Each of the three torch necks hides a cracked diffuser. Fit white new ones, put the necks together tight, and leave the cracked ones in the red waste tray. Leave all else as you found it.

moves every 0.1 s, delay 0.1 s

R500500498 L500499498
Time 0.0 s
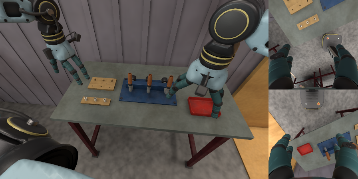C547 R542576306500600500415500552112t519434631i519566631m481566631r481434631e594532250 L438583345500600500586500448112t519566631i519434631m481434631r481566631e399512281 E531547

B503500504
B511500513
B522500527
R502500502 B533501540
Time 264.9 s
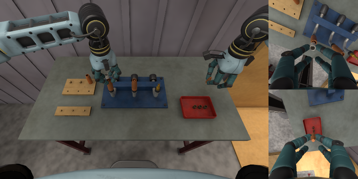C557 R575598321500600500516500599005t519490630i519511630m481522633r481478632e621550260 L475600327499600499592501539012t519513631i519485631m481488630r481513630e406546295 E500557

L567500499500494499500
L569499499500494499500
L569499498500494499500
L569499498500494499500
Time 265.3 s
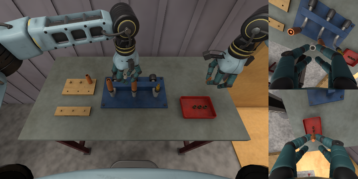C557 R575598321500600500516500599005t519490630i519511630m481522633r481478632e621550260 L495600327499600499590501544012t519513631i519485631m481488630r481513630e423546302 E500557

L569500498500494499500
L567503499500494499500
L562507499500495499500
L546516499501496499500
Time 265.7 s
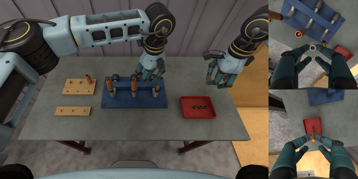C557 R575598321500600500516500599005t519490630i519511630m481522633r481478632e621550260 L517601327499600497587502550012t519513631i519485631m481488630r481513630e445547303 E500557

L529525499
L513529499
L504527499
L499519499
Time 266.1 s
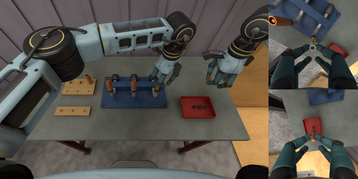C557 R575598321500600500516500599005t519490630i519511630m481522633r481478632e620550260 L529607327499600497585502553012t519513631i519485631m481488630r481513630e457550301 E500557

hold
hold
hold
hold
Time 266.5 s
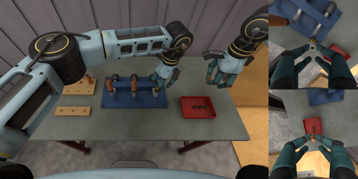C557 R575598321500600500516500599005t519490630i519511630m481522633r481478632e621550260 L530612326500600498585501553012t519513631i519485631m481488630r481513630e457552301 E500557

hold
hold
hold
L498499499
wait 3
L498500499500502500500
L498501498500504500500
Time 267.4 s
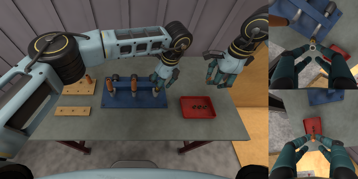C557 R575598321500600500516500599005t519490630i519511630m481522633r481478632e620550260 L529612327500600498585501553012t519513631i519485631m481488630r481513630e457552301 E500557

L497502498500510500500
L496503497500516500500
L496503497500521500500
L495502497500523500500
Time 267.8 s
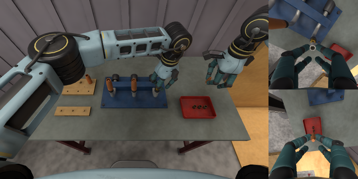C557 R575598321500600500516500599005t519490630i519511630m481522633r481478632e620550260 L529613326500600498589501545012t519513631i519485631m481488630r481513630e457552301 E500557

L495503498500524500500
L495503498500522500500
L496503498500516500500
hold
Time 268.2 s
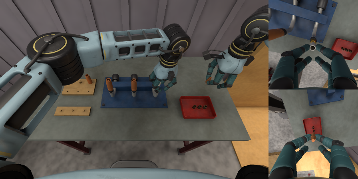C557 R575598321500600500516500599005t519490630i519511630m481522633r481478632e620550260 L528614326499600498598501522012t519513631i519485631m481488630r481513630e456553301 E500557

hold
hold
L499499499
hold
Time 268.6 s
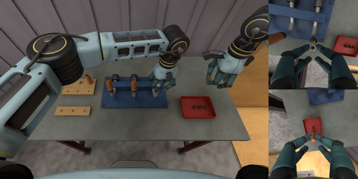C557 R575598321500600500516500599005t519490630i519511630m481522633r481478632e620550260 L527614326499600498599501514012t519513631i519485631m481488630r481513630e455553302 E500557

hold
L499503499
L499506499
L499510499
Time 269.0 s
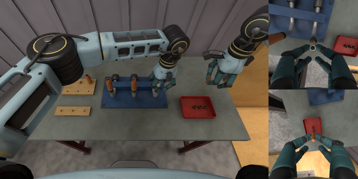C557 R575598321500600500516500599005t519490630i519511630m481522633r481478632e620550260 L527614326499600498599501514012t519513631i519485631m481488630r481513630e456553302 E500557

L499510499
hold
hold
hold
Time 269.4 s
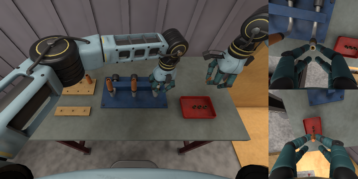C557 R575598321500600500516500599005t519490630i519511630m481522633r481478632e620550260 L527617326499600498599501514012t519513631i519485631m481488630r481513630e456554301 E500557

hold
Lt500499500i500502500
Li500501500
Lt500501500i500499500m500499500r500501500
L499497499t500503500i500497500m500496500r500504500
L499489499t500506500i500495500m500494500r500506500
R498499499 L498477499t500517500i500484500m500483501r500517501
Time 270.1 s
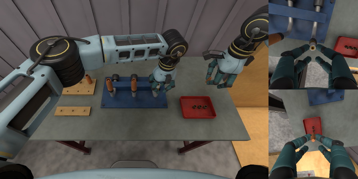C557 R575598321500600500516500599005t519490630i519511630m481522633r481478632e620550260 L527617326499600498599501514015t519515631i519483631m481486630r481515631e456555301 E500557

R494499500500497500500 L492461499t500523500i500479500m500477501r500522501
R488499502500493500500 L482452500i500483499r500519500
R479499505500487500500 L463460502
R470499507500481500500 L445474504
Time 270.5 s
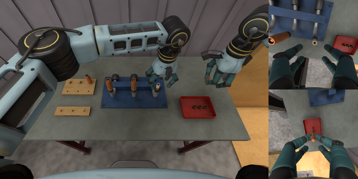C557 R573598322500600500512500599005t519490630i519511630m481522633r481478632e620550261 L525606326499600498599501514056t519537632i519464631m481466632r481535631e453550302 E500557

R465499509500477500500e485497527 L431488506
R462499510500476500500e482496529 L425496507
R462499510500475500500 L423499507
R462499509500475500500 L423500506
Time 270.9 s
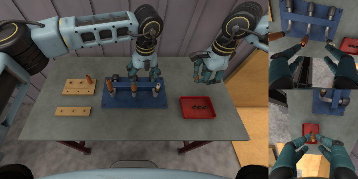C557 R563599325500600499488501599005t519490630i519511630m481522633r481478632e616549268 L505602329500600499599500514060t519538631i519462631m481463631r481538631e436547303 E500557

R461499510500475500500 L424499506
R461499509500475500500 L424499506
R460500509500475500500 L423500507
R460499509500475500500 L423502508
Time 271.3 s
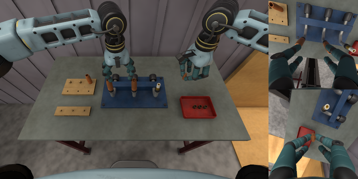C557 R551598328501600499461501592005t519490630i519511630m481522633r481478632e610548278 L482601331500600499599500514060t519538631i519462631m481463631r481538631e415547299 E500557

R460499509500475500500 L426508512499498500500
R460500509500475500500 L431516517500496500500e465505477
R460503509500475500500 L440528525500493501500
R463508509500477500500 L449537532501490501500
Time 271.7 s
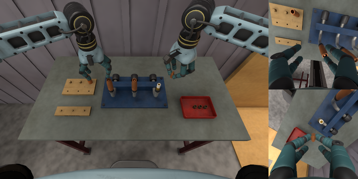C557 R539598332501600499438502578005t519490630i519511630m481522633r481478632e602549286 L459604336500600498599500516060t519538631i519462631m481463631r481538631e400549291 E500557

R472518506500483500500 L455543537501488501500
R483527503501489500500 L459546539502488501500
R492531501 L462547539502488501500
R497529499 L465547536502489501500
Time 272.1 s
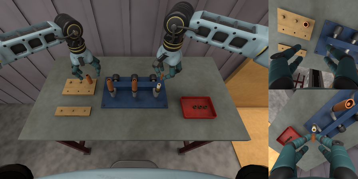C557 R531604334502600499425503566005t519490630i519511630m481522633r481478632e594550292 L445618348500600498596500528060t519538631i519462631m481463631r481538631e398553289 E500557

R500520498 L474544526502491500500
R501511498500500501500 L484538516
L492525507
L497513502
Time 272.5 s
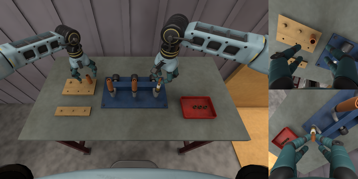C557 R530611334502600499424502565005t519490630i519511630m481522633r481478632e593553292 L437631356501600499593500537060t519538631i519462631m481463631r481538631e401559291 E500557

hold
hold
R500499499
hold
hold
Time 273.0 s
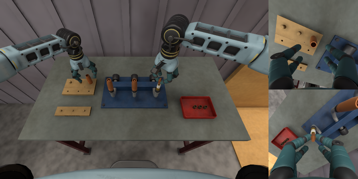C557 R530611334501600499424502565005t519490630i519511630m481522633r481478632e593554292 L437634357500600500593500537060t519538631i519462631m481463631r481538631e401560291 E500557

hold
R501499498 L502499499
L503499499
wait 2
R501500499
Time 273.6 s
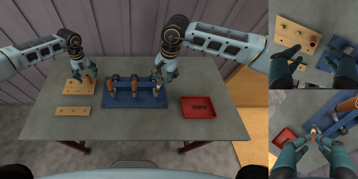C557 R530611334501600499424502565005t519490630i519511630m481522633r481478632e593554292 L437634357500600500593500537060t519538631i519462631m481463631r481538631e402560291 E500557

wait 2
L500505498t500488500i500512501m500512500r500488501
R501500498 L499511499r500488501
R501502498500502499500 L499519499t500488499i500512500m500512499r500488500
R501503498500504499500 L500523499t500487500i500512500m500513500r500487500
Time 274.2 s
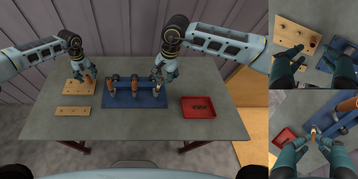C557 R530611334501600499424502565005t519490630i519511630m481522633r481478632e594554292 L437636357500600500593500537041t519529632i519471631m481471632r481529632e402561291 E500557

R501505498500507500500 L500523498t500488500i500513500m500512500r500487500
R501505498501510500500 L500520499t500492498i500513497m500512497r500487496
R502504497501513500500 L500513498t500496500i500504500m500504500r500495500
R503503497500518500500 Lt500494498i500509497m500509497r500491497
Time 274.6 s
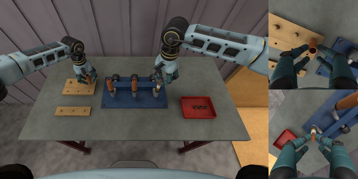C557 R530612334502600499429502571005t519490630i519511630m481522633r481478632e594554292 L437643357500600500593500537019t519518631i519482631m481484630r481515630e404564292 E500557

R503502496500526500500 L501503499t500492498i500510497m500508498r500492498
R503501494500536500500 Lt500492497i500512496m500509497r500491497
R503500492500551500500 Lt500491497i500514495m500507497r500493497
R503500490500563500500e505498497 L500501499t500491497i500515495m500506498r500494498
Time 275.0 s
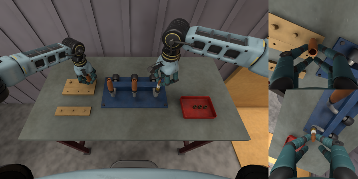C557 R531613333502600499453502588005t519490630i519511630m481522633r481478632e594555291 L437644357500600500593500537018t519516631i519482631m481492628r481507628e404565292 E500557

R501500488500571500500e506500496 Lt500490496i500516494m500506497r500495497
R499499488500575500500e506500496 Lt500489496i500518493m500506497r500494497
R497499488500576500500e503501498 Li500519493m500507497r500493497
R495499489500577500500 Lt500488496i500520492m500508496r500492496
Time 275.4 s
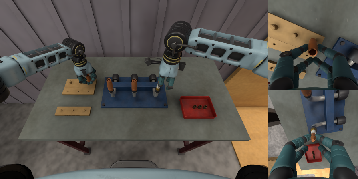C557 R531613329500600498527502596005t519490631i519511630m481522633r481478632e596555290 L437644357500600500593500537017t519516630i519482631m481494627r481506627e404565292 E500557

R493500490500577500500 Lt500487495i500521491m500509495r500491495
R491499492500577500500 L500499499t500486495i500522491m500510495r500490495
R490499494500577500500 L500492499t500485494i500523490m500511494r500489494
R489499496500577500500 L500484499i500524489m500512494r500488494
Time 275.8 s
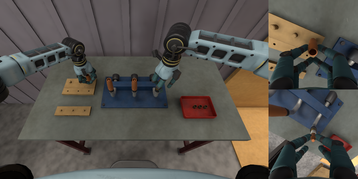C557 R529613326499600499589502545005t519490631i519511630m481522633r481478632e597555290 L437643357500600500593500537017t519516630i519482631m481494627r481506627e404565292 E500557

R489500499500577500500 L501476499
R489500501500577500500 L501473499m500511494r500489494
R490499503500577500500 L500480498i500523490
R491499505500577500500 L500487499
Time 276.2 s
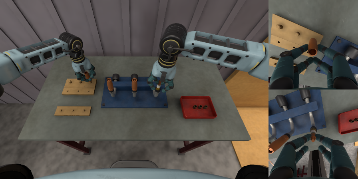C557 R526613326498600500593502464005t518490631i519511630m481522633r481478632e595557291 L437637357500600500593500537017t519516630i519482631m481494627r481505627e402562291 E500557

R493499507500577500500
R494499509500577500500
R497499510500577500500e489500506
R499499510501577499500
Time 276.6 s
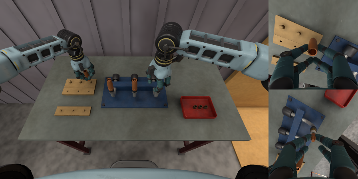C557 R523613329498600501535501406005t518490631i519511630m481522633r481478632e592558292 L437635357500600500593500537017t519516630i519482631m481494627r481505627e402561291 E500557

R502499510501577499500
R504499510500577499500 Lt500486495m500510495r500490495
R506499509500577500500
R508499508500576500500
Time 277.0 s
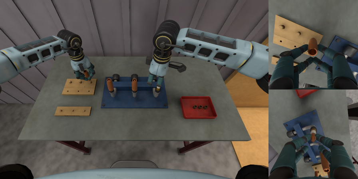C557 R523613332500600501454501411005t518490631i519511630m481522633r481478632e590558293 L437635357500600500593500537017t519516630i519482631m481494627r481505627e402561291 E500557

R510499506501576500500 Li500522491
R511499504501576500500 Lt500487495i500521491m500509495r500491495
R511499501501572500500 Li500520492m500508496r500492496
R511499500500565500500 Lt500488495
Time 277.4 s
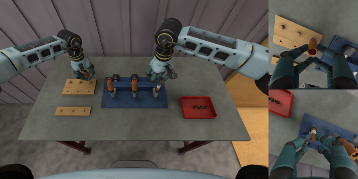C557 R526613335501600501403502474005t518490631i519511630m481522633r481478632e590560293 L437635357500600500593500537017t519516631i519482631m481494627r481506627e402561291 E500557

R508499499500545500500 Lm500507496r500493496
R504499498500526500500 Lt500488496
Li500520492
hold
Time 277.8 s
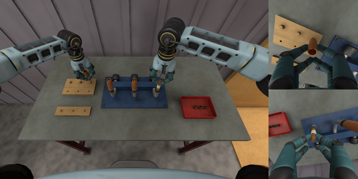C557 R528613335502600501402502522005t519490631i519511630m481522633r481478632e591561292 L437635357500600500593500537017t519516631i519482631m481494627r481506627e402561291 E500557

hold
R500499499
Rt500518491i500471482m500499500 L501498498t500485494i500524490m500511495r500489495
R500499499500499500500t500506497i500489495m500499500 L503490496t500476487i500537478m500524484r500476484
R500499499500496500500t500499500i500501500m500501500r500499500 L506479493t500470482i500544468m500532475r500469475
R498499499500484500500t500497500i500503500m500504500r500496500 L511462489t500470482r500469475
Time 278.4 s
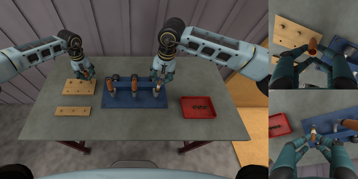C557 R528613335502600501403502523006t519489631i519511630m481522633r481478632e591561292 L437635357500600500593500537017t519515631i519483631m481494627r481505627e402561291 E500557

R496499499500470500500t500496500i500505500m500507500r500494500 L515448485i500545467r500469475e492477497
R493499498500452501500t500491500i500508500m500501499r500498500 L520438482m500531475
R491499497499438501500m500498498r500503499 L522434480
R490500495499429501500t500495500m500496498 L528437475
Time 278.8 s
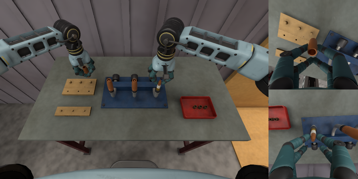C557 R527613335502600501400502497016t519484631i519516630m481526633r481474632e591560293 L441621353500600500593499537016t519514630i519483631m481495627r481505627e399555289 E500557

R490500493499425500500m500496499r500504499 L533443469
R492500491500423500500 L540452463
R494499489500423501500e498495502 L545462458
R496499488500423501500e502494500 L549471455
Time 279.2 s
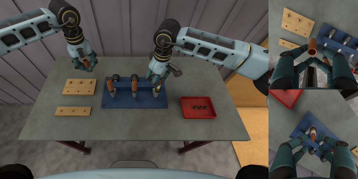C557 R524613333501600500431501427026t519479631i519521631m481522631r481478631e589560293 L451603345500600501593499537016t519514630i519483631m481495627r481505627e397549289 E500557

R498499487499423500500 L550478454
R501499487499423500500 L544484459
R503499487500423500500 L535488468
R505500488500423500500 L522492479
